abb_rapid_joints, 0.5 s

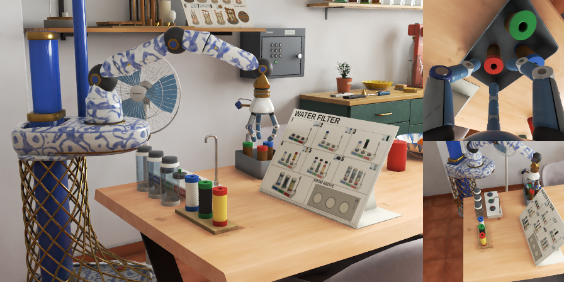R joints 19 59 20 58 -19 66 -40, 662 -105 138, 0 0 -100, 78 63 0, 48, tips 0 -33 146, 28 16 146, -28 16 146. Torso joints 545. Base. Camera 539 -2020 519, -3 98 -20, 100 3 0
MoveAbsJ [19.0,58.9,19.6,57.7,-18.6,66.1,-39.6], vmax, fine, tool0;
g_MoveTo 48.4;
Set_thumb [0.0,-32.6,146.2];
Set_index [27.7,15.7,146.3];
Set_middle [-27.7,16.4,146.1];
Set_torso [545.4];
Set_base [0.0,0.0,0.0];

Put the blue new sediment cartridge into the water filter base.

MoveAbsJ [24.3,42.3,22.3,82.7,-17.9,58.6,-40.0], vmax, fine, tool0;
g_MoveTo 49.6;
Set_thumb [0.0,-33.2,146.3];
Set_index [28.5,16.1,146.2];
Set_middle [-28.3,16.9,146.1];
Set_base [0.2,0.2,0.0];
